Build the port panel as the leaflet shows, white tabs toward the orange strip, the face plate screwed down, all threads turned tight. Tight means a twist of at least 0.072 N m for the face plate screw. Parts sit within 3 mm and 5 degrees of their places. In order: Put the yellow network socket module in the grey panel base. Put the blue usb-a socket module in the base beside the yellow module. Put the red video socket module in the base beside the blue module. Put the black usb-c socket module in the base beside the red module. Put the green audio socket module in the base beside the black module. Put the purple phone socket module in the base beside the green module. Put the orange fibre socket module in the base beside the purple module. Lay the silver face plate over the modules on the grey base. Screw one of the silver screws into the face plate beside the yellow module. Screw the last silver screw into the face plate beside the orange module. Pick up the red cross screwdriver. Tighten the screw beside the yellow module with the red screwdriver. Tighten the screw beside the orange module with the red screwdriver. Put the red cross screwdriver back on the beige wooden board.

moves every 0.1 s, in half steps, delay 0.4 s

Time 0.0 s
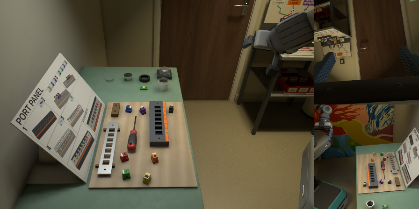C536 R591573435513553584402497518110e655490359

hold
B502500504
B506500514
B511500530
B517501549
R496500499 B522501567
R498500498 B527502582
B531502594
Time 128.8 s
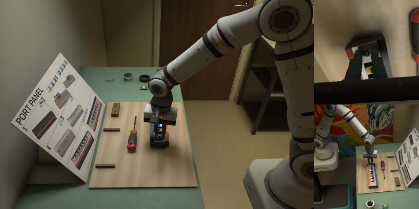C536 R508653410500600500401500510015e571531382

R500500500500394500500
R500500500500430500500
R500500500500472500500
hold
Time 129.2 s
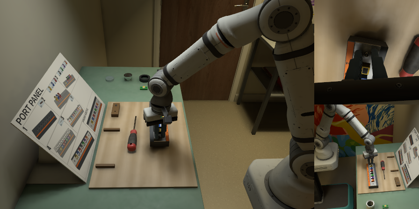C536 R508653410500600500409500458015e571531382

R502500500500500500485
hold
R500498500
hold
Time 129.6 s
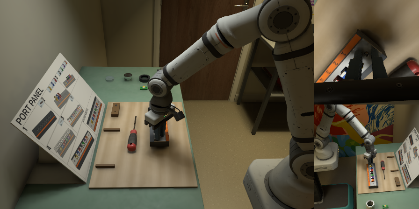C536 R508653410500600500434500425015e571531382

hold
hold
R500498500500504502500
R500498500500540502500
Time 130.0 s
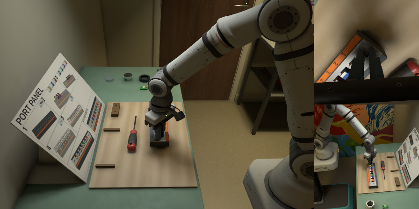C536 R508653410500600500434500425008e571531382

R500498500500584500500
R500498500500606498500
R500498500500610500500
R500498500502610500500
R500500500502608498500
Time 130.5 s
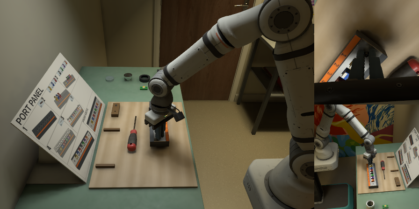C536 R508653410500600500426499433007e571531382

R500498500500584498500
R502498500500556500500
R502498500500542500500
R502498500500538500500
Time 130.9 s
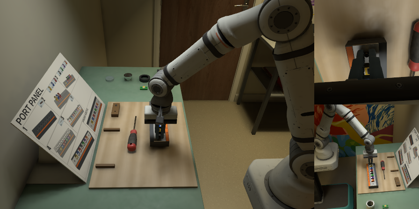C536 R508653410499600500400499506007e571531382

R502498500500536500500
R502498500500536500500
R502498500500536500500
R502498500500536498500
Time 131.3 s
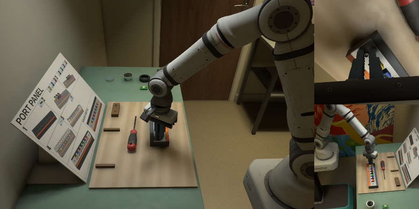C536 R508653410500600500414500552007e571531382

R502498500500536498500
R502498500500536500500
R502498500500536500500
R502498500500540500500
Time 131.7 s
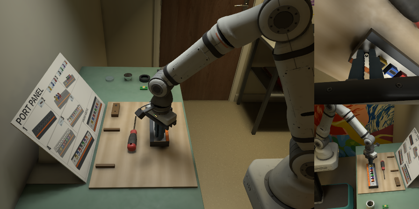C536 R508653410499600500431500573007e571531382

R502498500500564498500
R502498500500592498500
R502498500500608500500
R502500500502610500500
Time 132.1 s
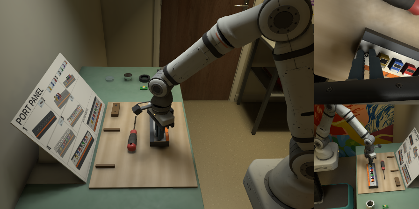C536 R508653410499600500453500588007e571531383

R502500500500610498500
R502498498500612498500
R502498498500612500500
R502500498500612500500
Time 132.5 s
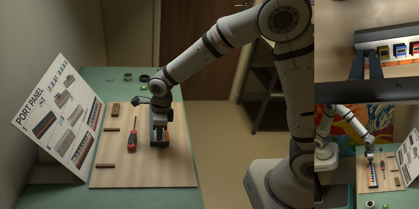C536 R508653410500600500511501599007e571531383

R500500498500612500500
R500498498500610500500
R500498498500610500500
R500500498500612500500
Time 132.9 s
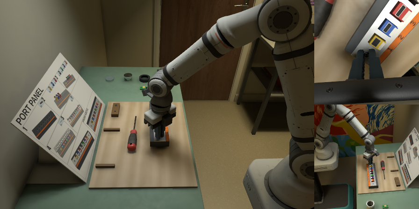C536 R508653410500600500580500560007e571531382

R500498498500612500500
R500498498500612500500
R500498498500612500500
R500500498500610500500
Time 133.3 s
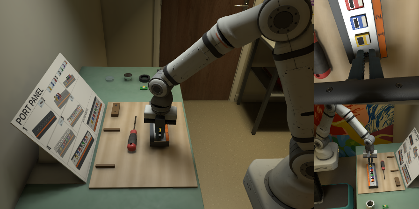C536 R508653410500600500599500484007e571531383

R498498498500610500500
R498498500500606500500
R498498500500572500500
hold
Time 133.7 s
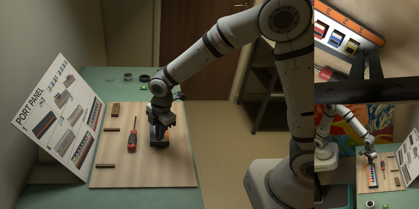C536 R508653410500600500555500417007e571531383

hold
R498498500500500500500
hold
hold
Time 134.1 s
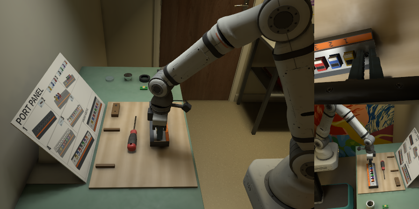C536 R509653410500600499489499401007e571531383

R498498500500500500510
R498498500500500500507
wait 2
R502500500500494502500
R502500500500458502500
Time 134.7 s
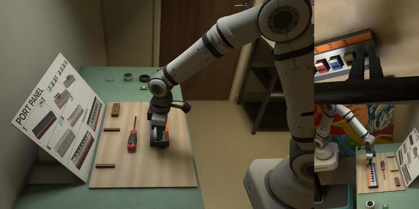C536 R509653410500600500486500401007e571531383

R500500500500416500500
R500500500500394500500
R500500500500390500500
R502500500500390500500
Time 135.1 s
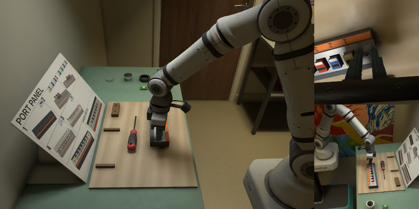C536 R508653410500600499488499401014e571531383

R500500500500388500500
R500500500498388500500
R500500500498388500500
R500500500500390500500
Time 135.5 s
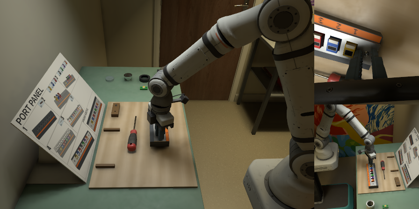C536 R508653410500600500554500416014e571531382

R500500500500390500500
R500498500500388500500
R500498500498388500500
R500500500498388500500
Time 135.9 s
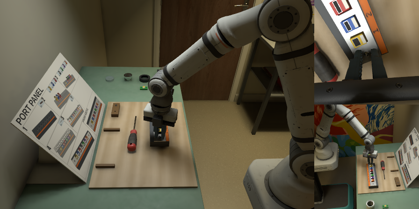C536 R508653410500600500598500481014e571531383

R500500500500390500500
R500500500500390500500
R500500500500388500500
R500500500498388500500
